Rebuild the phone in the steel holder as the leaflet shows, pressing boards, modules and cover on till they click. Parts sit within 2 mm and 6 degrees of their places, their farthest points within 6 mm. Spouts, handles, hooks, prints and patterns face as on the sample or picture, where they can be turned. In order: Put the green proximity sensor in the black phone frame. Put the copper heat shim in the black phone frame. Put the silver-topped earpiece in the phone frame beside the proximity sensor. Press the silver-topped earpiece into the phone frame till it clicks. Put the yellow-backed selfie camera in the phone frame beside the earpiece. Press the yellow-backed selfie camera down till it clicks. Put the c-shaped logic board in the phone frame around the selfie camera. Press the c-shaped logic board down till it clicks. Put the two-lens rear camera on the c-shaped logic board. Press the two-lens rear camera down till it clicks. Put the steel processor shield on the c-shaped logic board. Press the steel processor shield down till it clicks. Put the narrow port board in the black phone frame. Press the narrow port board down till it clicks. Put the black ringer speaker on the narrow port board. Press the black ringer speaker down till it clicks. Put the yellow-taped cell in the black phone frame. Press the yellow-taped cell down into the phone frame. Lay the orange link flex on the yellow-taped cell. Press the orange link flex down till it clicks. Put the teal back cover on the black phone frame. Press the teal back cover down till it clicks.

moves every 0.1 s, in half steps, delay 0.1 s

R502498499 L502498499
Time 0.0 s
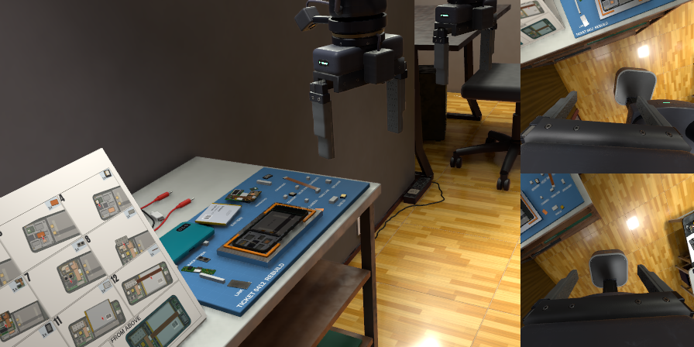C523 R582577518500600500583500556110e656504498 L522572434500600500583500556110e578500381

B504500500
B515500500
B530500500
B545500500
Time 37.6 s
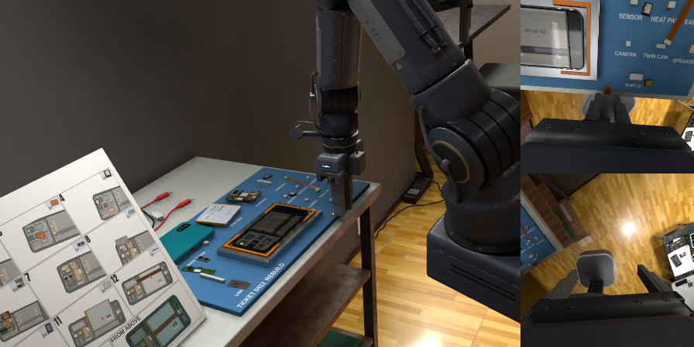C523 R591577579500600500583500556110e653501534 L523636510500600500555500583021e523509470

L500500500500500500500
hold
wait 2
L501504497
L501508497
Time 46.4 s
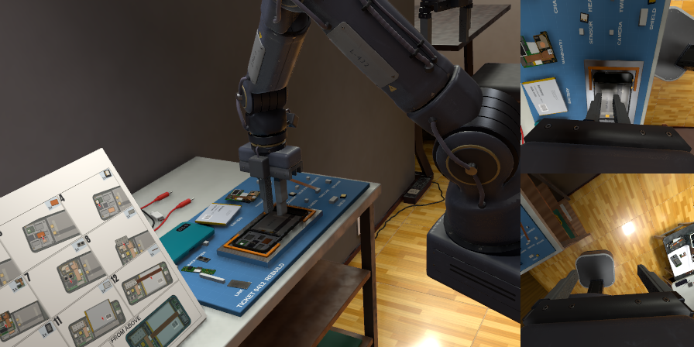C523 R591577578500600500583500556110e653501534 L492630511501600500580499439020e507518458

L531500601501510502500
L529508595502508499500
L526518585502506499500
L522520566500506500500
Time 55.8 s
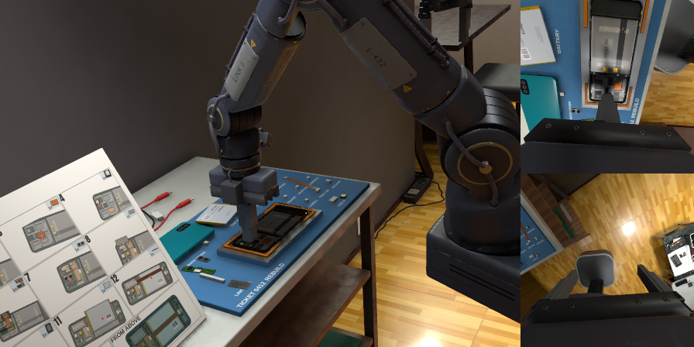C523 R591577578500600500583500556110e653501534 L479630483500600500584500445000e511514440

L511498507500498500518
L523498519
L540496539500496500500
L554498554501496502500
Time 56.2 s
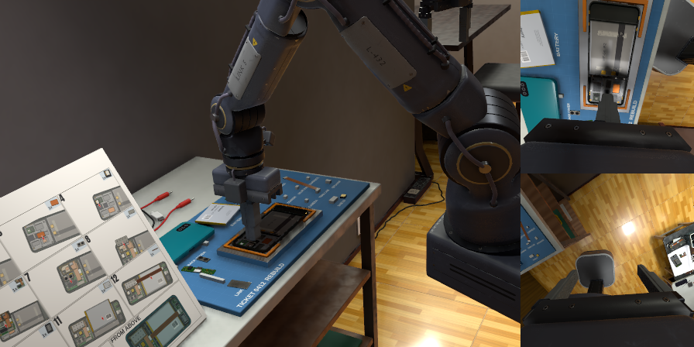C523 R591577578500600500583500556110e653501534 L482630485500600500584500446004e511514442

L567498567500494500500
L571498571502494499500
L574498572502494499500
L574500572500494500500
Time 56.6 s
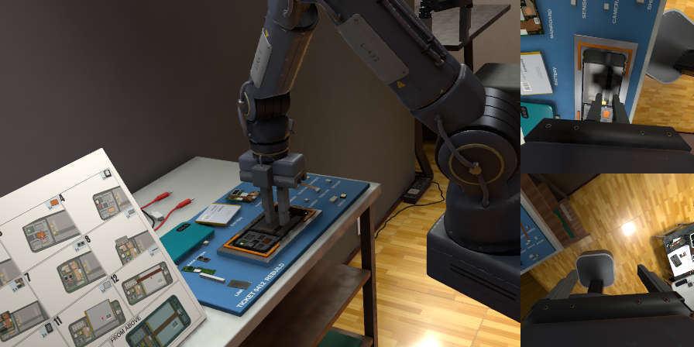C523 R591577578500600500583500556110e653501534 L495630499500600500587500450018e512513450

L574500572500494500500
L574500572500492500500
L573498570
L571500571502494499500
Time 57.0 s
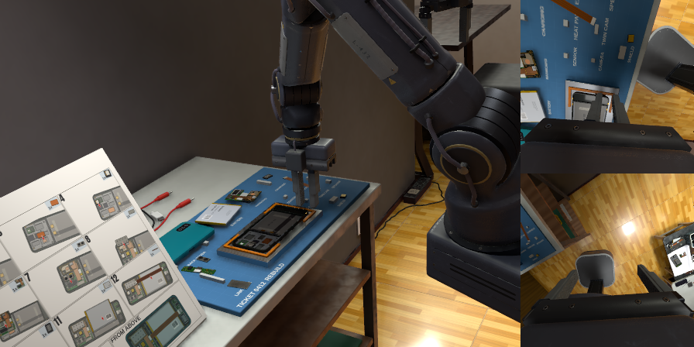C523 R591577578500600500583500556110e653501534 L510630514500600500589500454018e513514463

L567508567502494499500
L563516562500494500500
L549520545500496500500
L528516527
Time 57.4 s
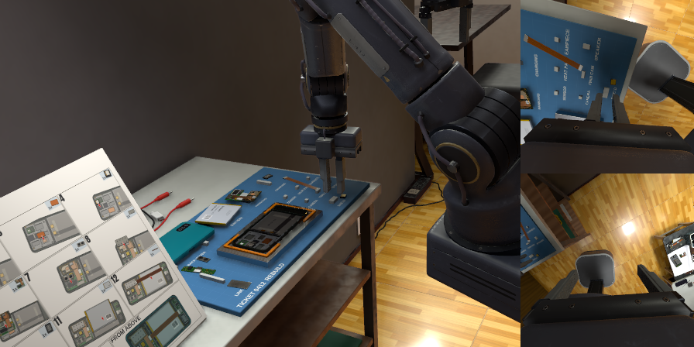C523 R591577579500600500583500556110e653501534 L523632528500600499591500458018e515517476

L513510511502498499500
hold
hold
hold
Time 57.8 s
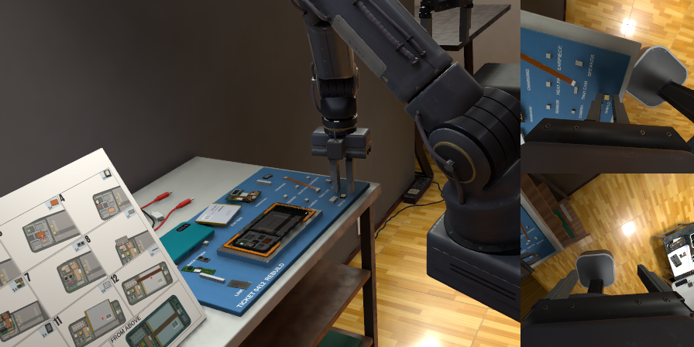C523 R591577578500600500583500556110e653501534 L526635530501600500591500459018e515518478

L500498500
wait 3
L501506497501500502500
L499512498
L500512500
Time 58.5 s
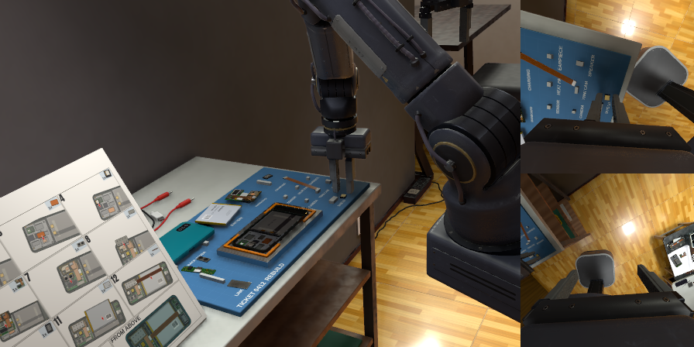C523 R591577578500600500583500556110e653501534 L526635531500600500591500459018e515519479

L500508500
hold
hold
hold
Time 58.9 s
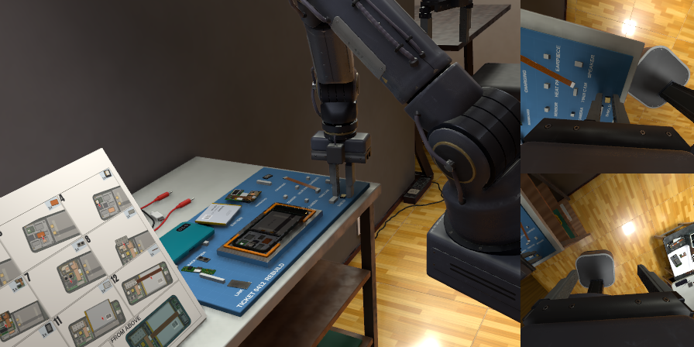C523 R591577579500600500583500556110e653501534 L526637531500600500591500459018e515519480

L502500499500500500497
L502500499500500500496
hold
L501498497500500500497
hold
L501498497500500500497
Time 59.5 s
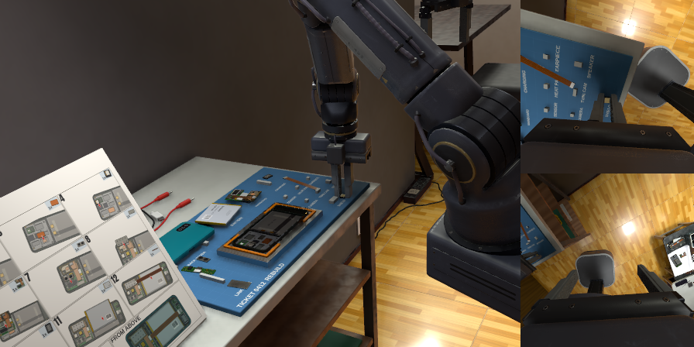C523 R591577579500600500583500556110e653501534 L526637531500600500591500459011e515519480

hold
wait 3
L499490498500498500500e498500492
L493478492500494500500e498492480
L479466477500482500500e501482462
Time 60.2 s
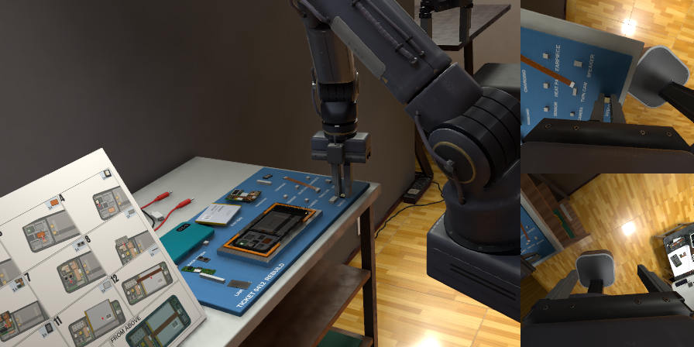C523 R591577579500600500583500556110e653501534 L525636531500600500591500459010e515519478

L464462461500466500500e504472449
L447474443500450500500e502474442
L432486431500438500500e501478441
L427496425500434500500
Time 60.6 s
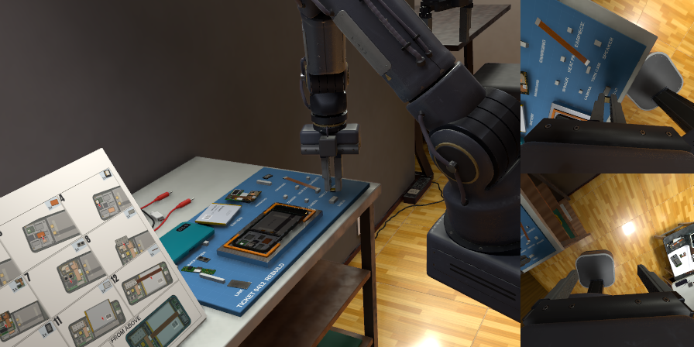C523 R591577578500600500583500556110e653501534 L517630522500600500599500486010e515513466

L427498425500434500500
L427498425500434500500
L426500424500434500500
L427500425500434500500
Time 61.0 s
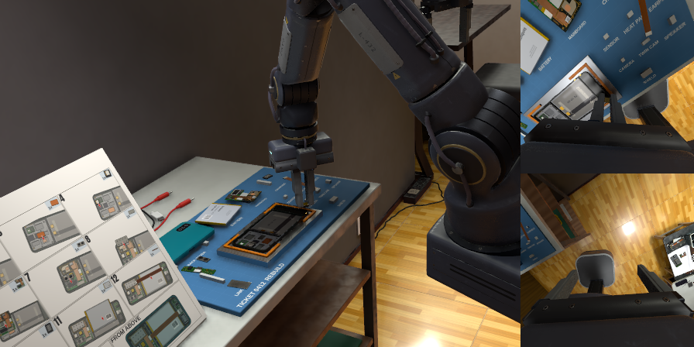C523 R591577578500600500583500556110e653501534 L501629506500600500594500534010e516511456

L427500425498432501500
L431498429498436501500
L437500435500442500500
L452502452500458500500
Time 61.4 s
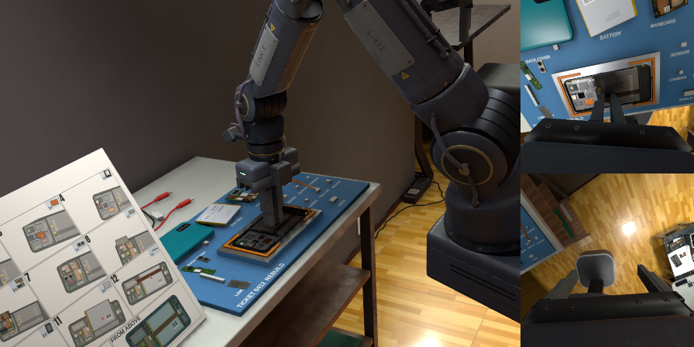C523 R591577578500600500583500556110e653501534 L486630491500600500568500573010e515510450

L470506469500474500500
L486506485500488500500
hold
hold
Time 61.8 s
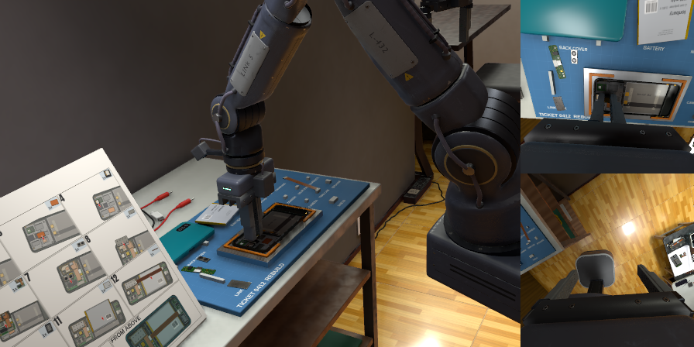C523 R591577578500600500583500556110e653501534 L480631485501600500554499584010e514511450

hold
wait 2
L504498500
hold
L503498501
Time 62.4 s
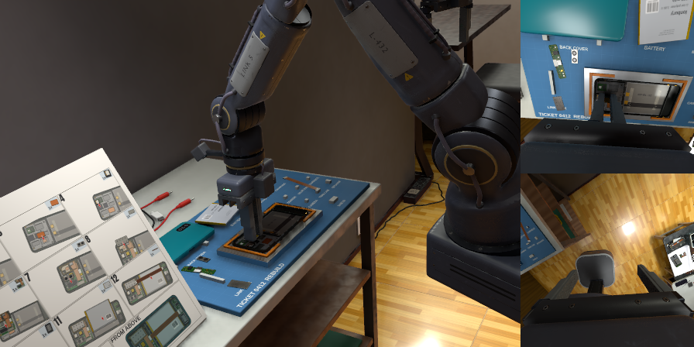C523 R591577578500600500583500556110e653501534 L480631486500600500555500584010e514511450

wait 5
L502502499
L501506497499498503500
L501508497
L502504499500500500500
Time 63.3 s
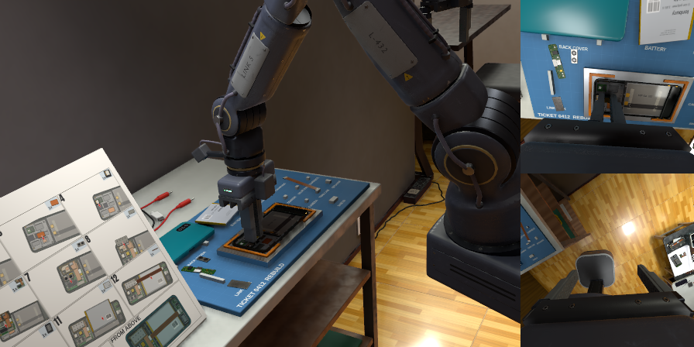C523 R591577578500600500583500556110e653501534 L480632486499600500554500584010e514512451

hold
hold
L502500499
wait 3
L502498499500500500503
hold
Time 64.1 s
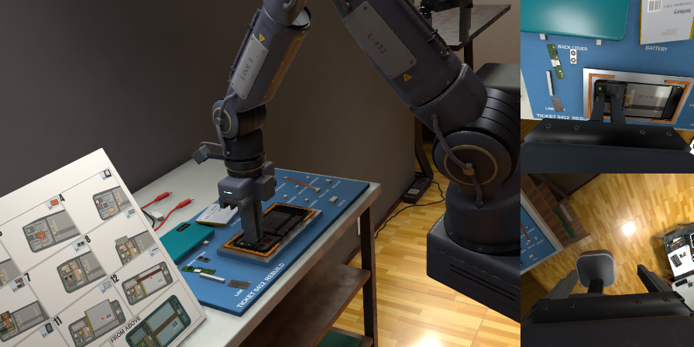C523 R591577578500600500583500556110e653501534 L480632486500600500554500584010e513512451

L502496499
L502492499
L502492499
hold
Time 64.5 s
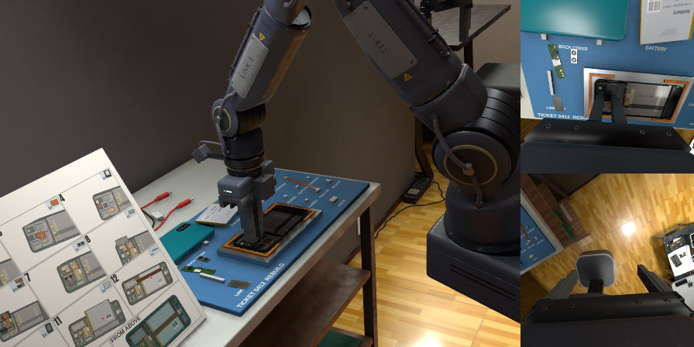C523 R591577578500600500583500556110e653501534 L480632486500600500554500584013e514511450

hold
hold
L502498499500500500487
hold
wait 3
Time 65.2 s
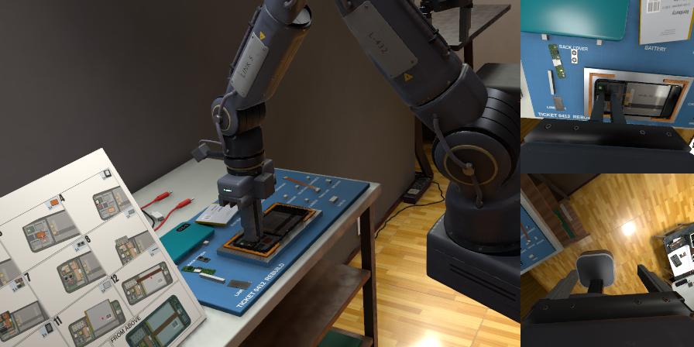C523 R591577578500600500583500556110e653501534 L480631486500600500554500584000e514511450

hold
L502500499
L504502500
L506506499
L506510499
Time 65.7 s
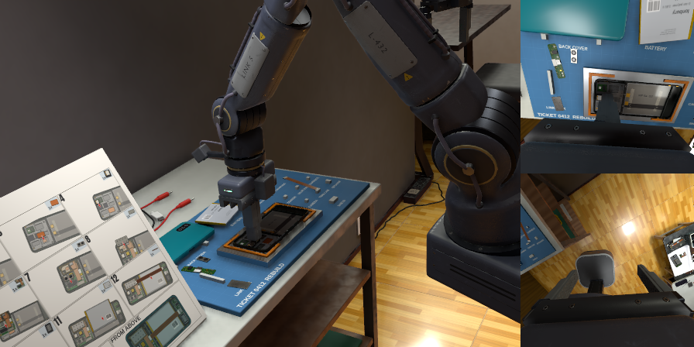C523 R591577578500600500583500556110e653501534 L481632486500600500554500584000e514512451

L503516498
L502524499
L502530499500500500500
hold
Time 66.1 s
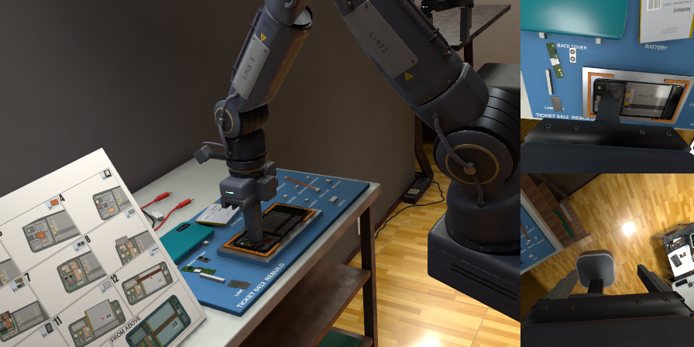C523 R591577578500600500583500556110e653501535 L481633486499600500554500584000e513512451

hold
L502506499
L502486499
L502482499
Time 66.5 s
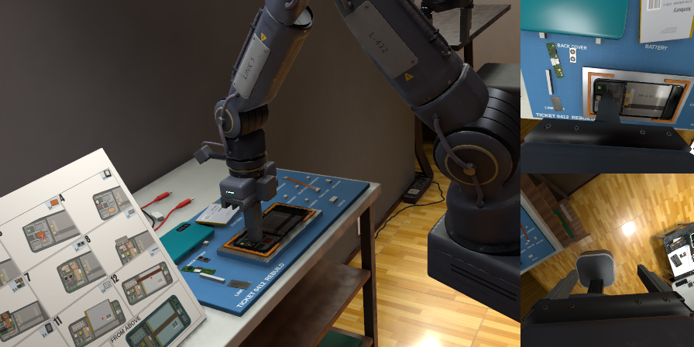C523 R591577579500600500583500556110e653501535 L481632486500600500554500584000e514512451

L503484498
hold
hold
L499500510500508500540
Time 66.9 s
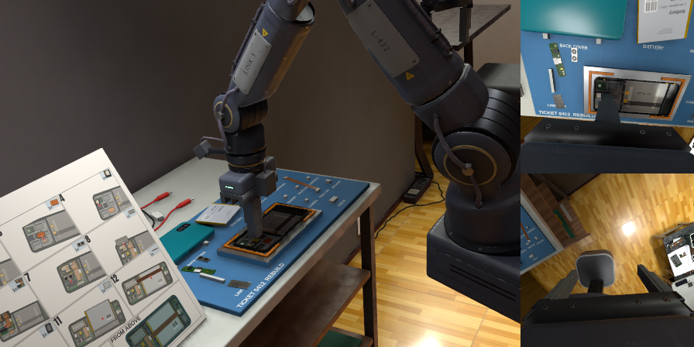C523 R591577578500600500583500556110e653501534 L481630486500600500554500584000e515511450

L497498525500520500540
L494498553500538500540
L492498572500552500540
L492500587500564500540
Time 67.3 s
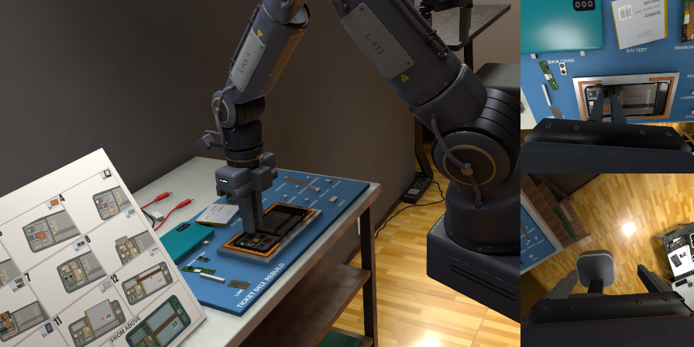C523 R591577578500600500583500556110e653501534 L479630495500600500573500568026e512513454

L490498595500570500540
L489498598501572502532e467538541
L489498598501570502500
L490500595500570500500
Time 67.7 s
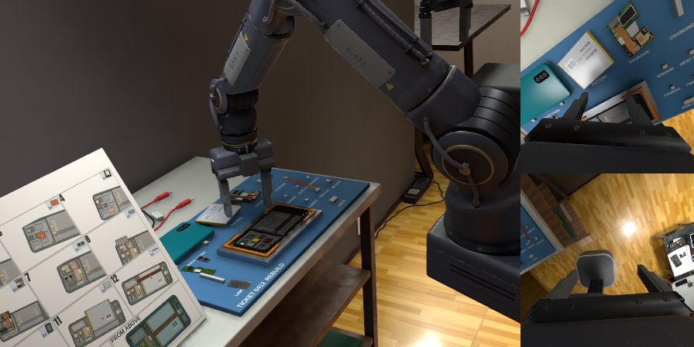C523 R591577578500600500583500556110e653501534 L477630516500600500597500524072e505521463

L490500595500570500500
L490504592501568502500
L491508582501560502500
L496512559500544500500
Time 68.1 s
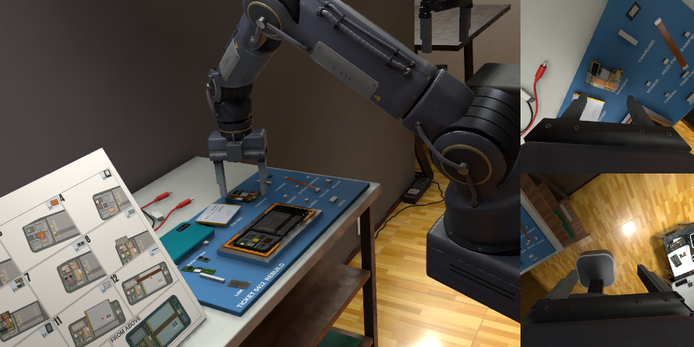C523 R591577578500600500583500556110e654501534 L474631535500600500597500475072e501531474

L498514536500528500500
L498508515
L499502505503504501500
L502498499
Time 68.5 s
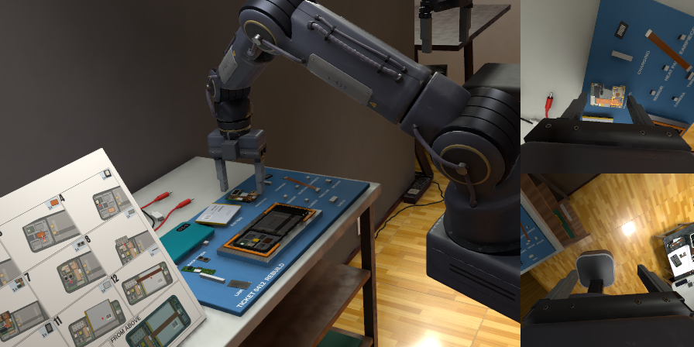C523 R591577578500600500583500556110e654501534 L474633540500600500593500463072e499535477

hold
hold
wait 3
L502506499
L501514497498500501500
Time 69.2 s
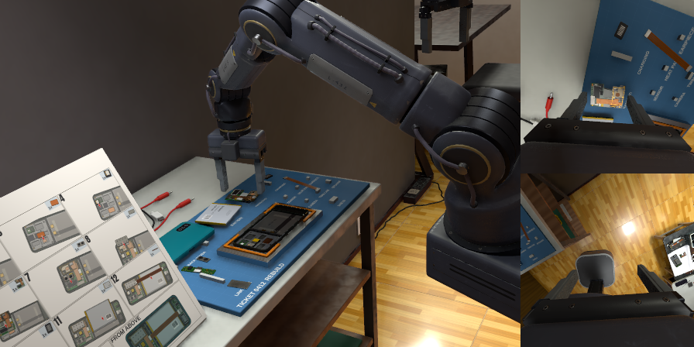C523 R591577578500600500583500556110e654501534 L474634540500600500593500463072e499535477

L501514497
L502508499
L502504499
hold
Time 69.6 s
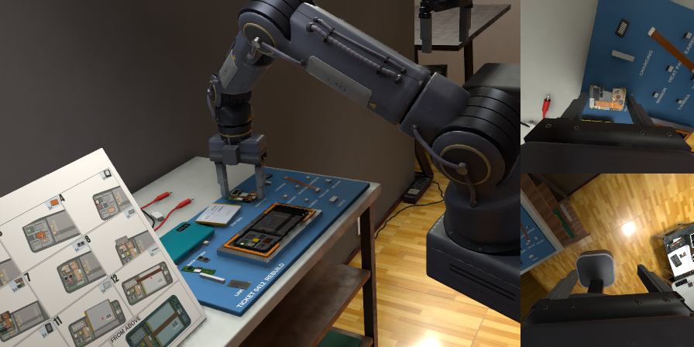C523 R591577578500600500583500556110e654501534 L474636540500600500593500463072e499536478

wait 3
L502498499500500500497
L502498499500500500496
hold
hold
L502498499500500500497
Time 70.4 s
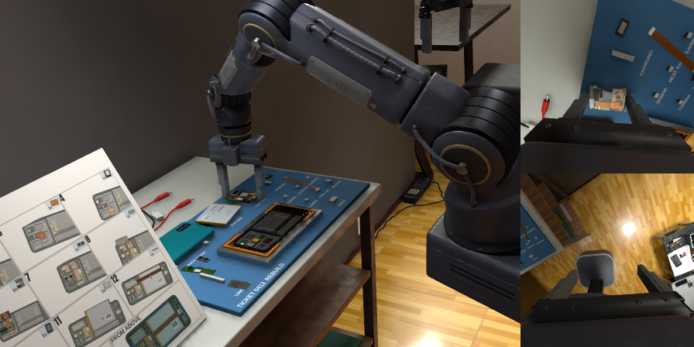C523 R591577578500600500583500556110e654501534 L474636540500600499593500463068e499536478

hold
L502498499500500500497
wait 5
L501498497
hold
hold
hold
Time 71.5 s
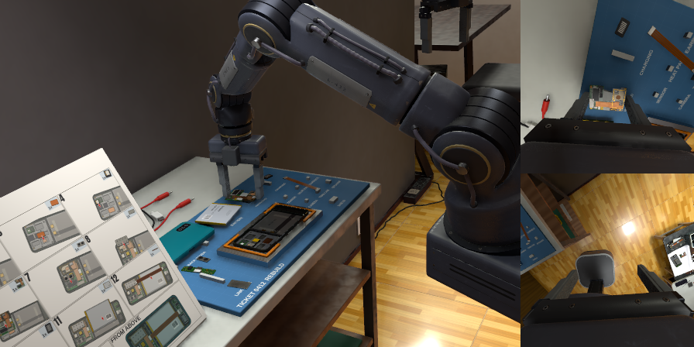C523 R591577578500600500583500556110e654501534 L474636540500600499593500463065e499536478

L501488497500496500500
L500476493500490500500
L503468482500472500500
L506470468500452500500
L508480455500430500500
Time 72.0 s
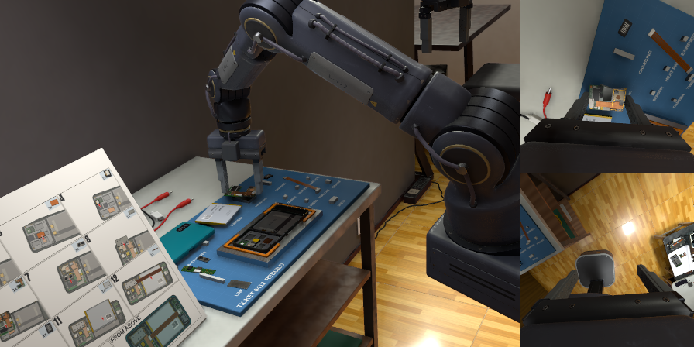C523 R591577578500600500583500556110e654501534 L474632537500600499597500476065e501531475

L509492445500416500500
L510498443500412500500
L510498440501408502500
L509498441500410500500e518470475
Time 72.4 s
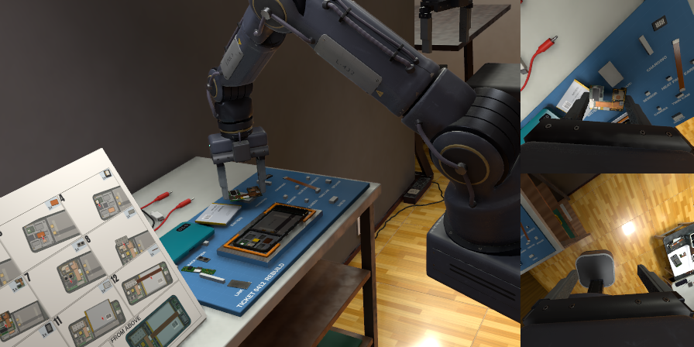C523 R591577578500600500583500556110e653501534 L476630526500600500594500535065e506523470

L509498441500408500500e516474476
L509500441500408500500
L510498443500408500500
L510498443500410500500
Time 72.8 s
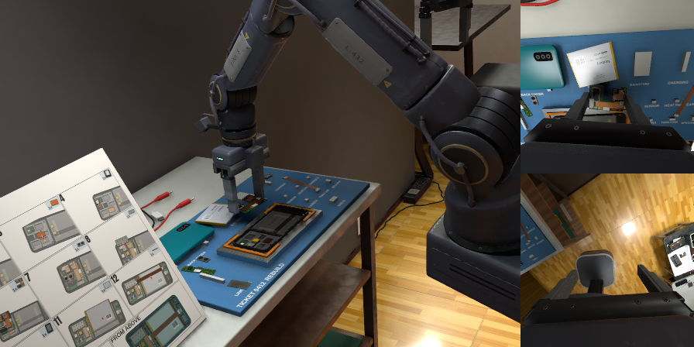C523 R591577578500600500583500556110e653501534 L477630514500600500552500585065e510517466

L510498440500410500500
L510498443500410500500
L510498443500410500500
L509498441500408500500
